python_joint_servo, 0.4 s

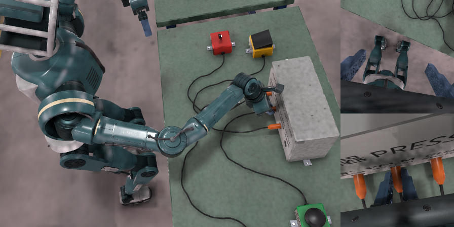R joints 73 28 -70 58 -127 70 -140, 693 -260 877, 46 -10 -88, -17 -98 2, 16. L joints 143 11 -101 83 -39 98 -110, 351 -4 1227, 0 0 -100, 0 -100 0, 110. Torso joints 362. Base. Camera 345 -785 1945, 0 51 -86, 95 -26 -16
right.servo_j([1.272, 0.490, -1.230, 1.005, -2.215, 1.214, -2.449])
right.gripper.move(0.016)
left.servo_j([2.490, 0.193, -1.761, 1.444, -0.682, 1.703, -1.918])
left.gripper.move(0.110)
torso.move(0.362)
base.move(0.000, 0.000, 0.000)

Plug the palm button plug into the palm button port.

right.servo_j([1.270, 0.492, -1.232, 1.008, -2.226, 1.201, -2.442])
right.gripper.move(0.000)
left.servo_j([2.488, 0.192, -1.762, 1.441, -0.683, 1.704, -1.919])
